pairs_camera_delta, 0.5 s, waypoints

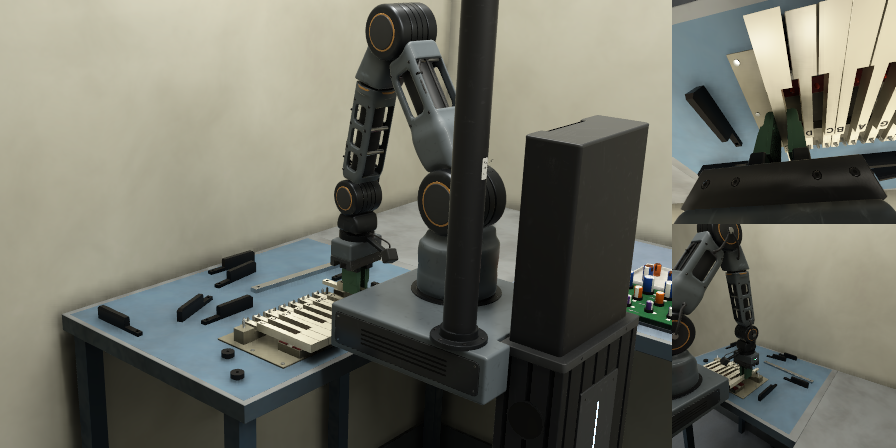R 38 124 1853, -2 95 31, -67 21 -72, 12. Base. Camera 735, 2 -95 -30

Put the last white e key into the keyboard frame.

position x=+0 y=+5 z=+2 rotation rx=+0.0 ry=+0.1 rz=+0.0 grip=-12
